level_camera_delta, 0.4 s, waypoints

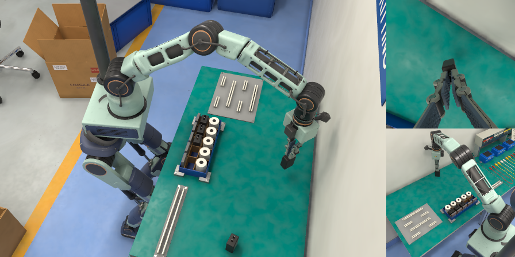R 337 1064 731, 0 100 0, 50 0 -87, 5. Base. Camera 2000, 0 79 62, 100 0 0

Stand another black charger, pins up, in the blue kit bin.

R417466518500478500495
